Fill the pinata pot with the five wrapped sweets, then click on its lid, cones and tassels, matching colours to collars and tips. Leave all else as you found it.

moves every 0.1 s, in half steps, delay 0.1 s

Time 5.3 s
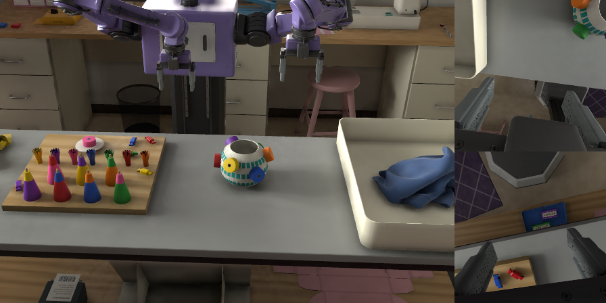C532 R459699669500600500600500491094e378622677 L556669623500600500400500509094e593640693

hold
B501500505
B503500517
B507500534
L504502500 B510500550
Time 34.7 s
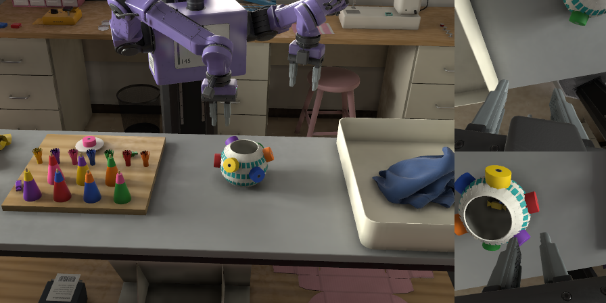C532 R493690598503600500402503519028e423611646 L558673620500600500409500542058e588629697

R392492545501548504500
R388496544501548506500
R384500544499548508500
R380506541499546510500
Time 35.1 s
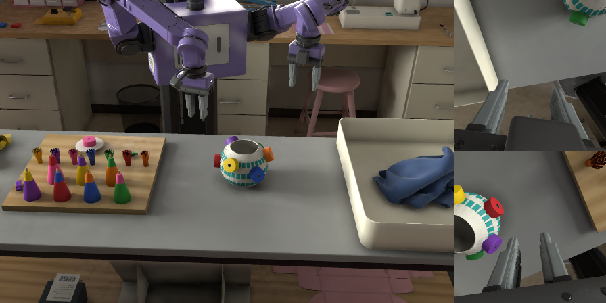C532 R475689605502600500411502545028e411603655 L558673620500600500409500542058e588629697

R378510541497546512500
R376516537494546513500
R373522533492546515500
R374530525490544517500e446494544
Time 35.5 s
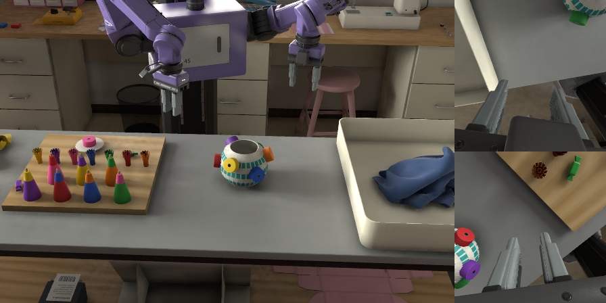C532 R455690612496600497426499567028e402598667 L558673620500600500409500542058e588629697

R377542517490544519500e418518514
R389560504488542519500e433526492
R404578492486540516500
R431586487486534514500
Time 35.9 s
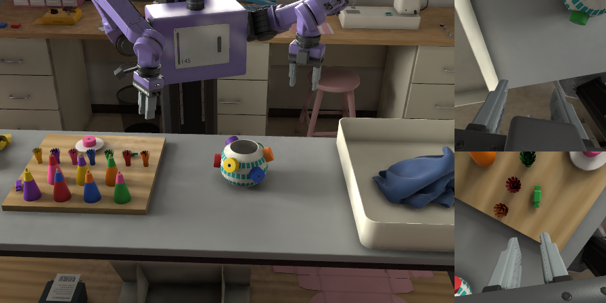C532 R435697614486599493445498583028e392601668 L558673620500600500409500542058e588629697

R455582488488526513500
R477556493493516509500
R488530497
hold
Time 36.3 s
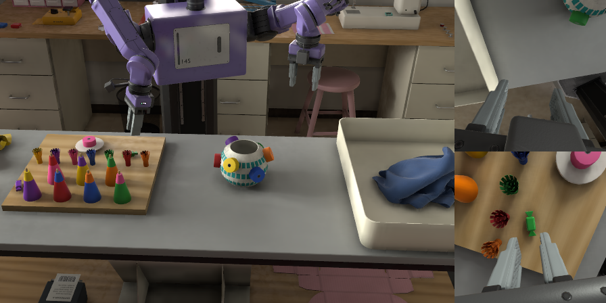C532 R428709612478597490457500590028e397601664 L558673620500600500409500542058e588629697

hold
hold
hold
R494528497
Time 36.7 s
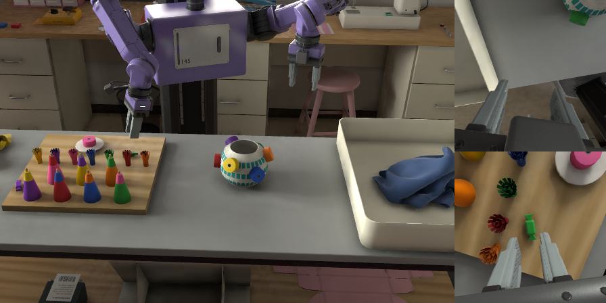C532 R428710612478597490458500591028e397601664 L558673620500600500409500542058e588629697

R487554494
R481576494500502498500
R481582492e512528449
R483570494e512526455
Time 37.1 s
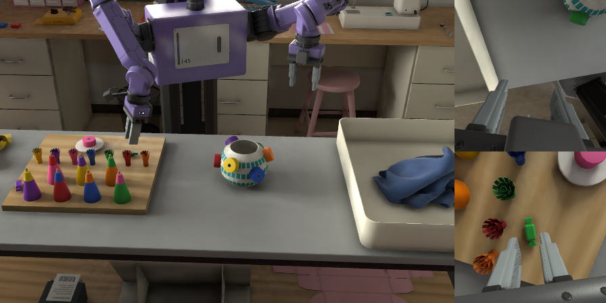C532 R426719611478597490458500591028e400604657 L558673620500600500409500542058e588629697

R488552497e510520465
R492528497e506512481
R496514500
hold
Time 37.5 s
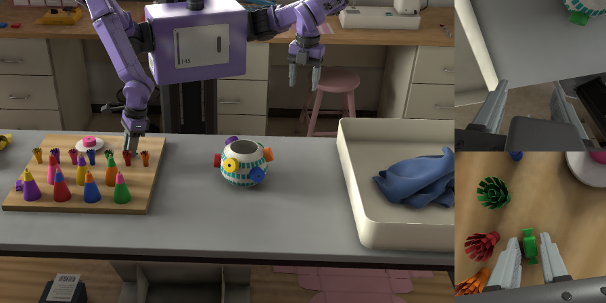C532 R423727610478597490458500591028e401607653 L558673620500600500409500542058e588629697

R500500500500500500485 L500500500
hold
hold
hold
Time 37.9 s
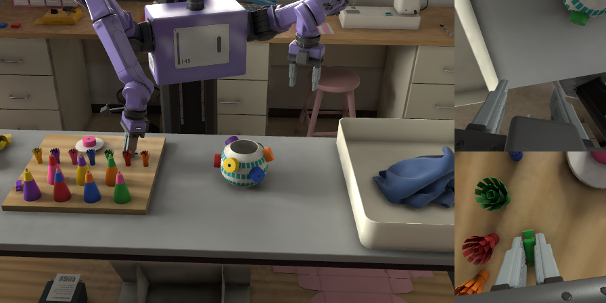C532 R423727610478597490458500591016e401607653 L558673620500600500409500542058e588629697

R502496500500500500496
R508472503
R516446502500498500500
R536426486500494498500
R557424465502492496500
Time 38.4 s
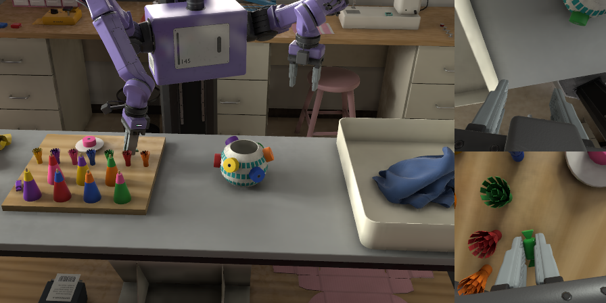C532 R425722610478597490458500591016e399604657 L558673619500600500409500542058e588629697

R581430446505488493500
R601440434507486493500
R613446433507486491500
R623450439505486491500e548524456
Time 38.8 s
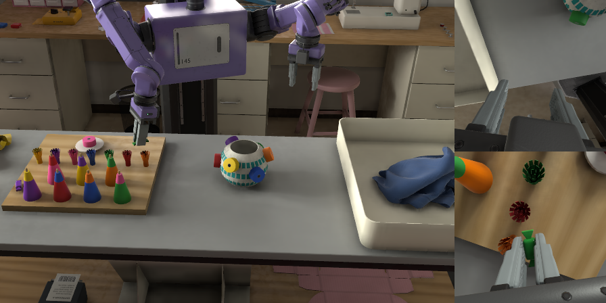C532 R438711602482598491452499588016e403606653 L558673620500600500409500542058e588629697

R627452447505486491500e554526456
R631456454505486491500
R632458460505486491500
R635460464505486491500
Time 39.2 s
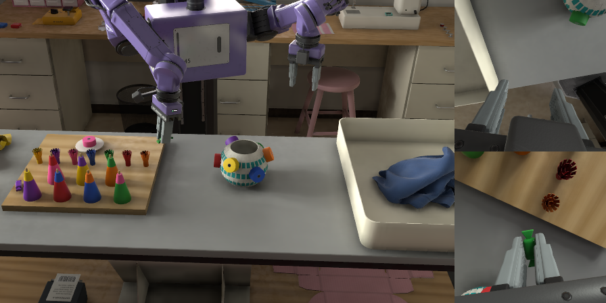C532 R459703593487599494445498583016e413610646 L558673620500600500409500542058e588629697

R639462471505486491500
R640466477505484489500
R641470483505484489500
R641476487505486491500
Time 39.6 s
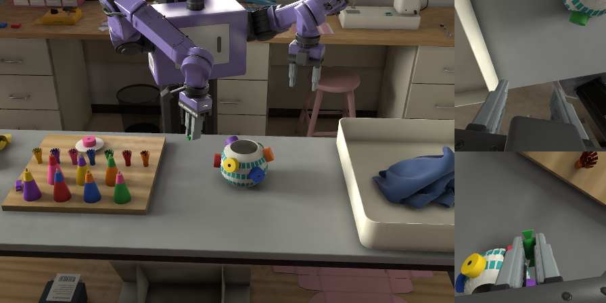C532 R482696588493600496438498578016e427616642 L558673620500600500409500542058e588629697

R638484493503486490500
R633494498503488490500
R613512502503488492500
R586528505503492494500
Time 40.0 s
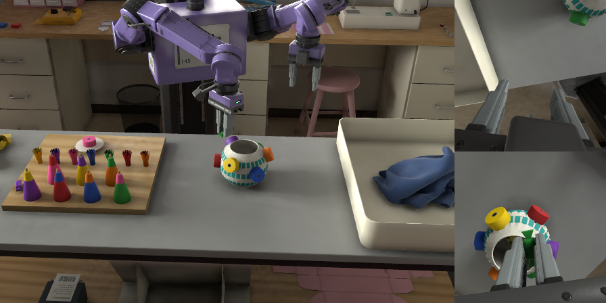C532 R505694587498600499432499573016e443626640 L558673620500600500409500542058e588629697

R550528504500494496500
R524518501
hold
R500502500
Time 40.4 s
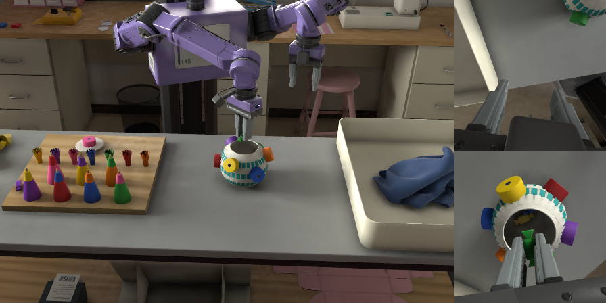C532 R514698588500600500429500571016e448631639 L558673620500600500409500542058e588629697

hold
hold
R500500500
R500514500
R500542498502500500500
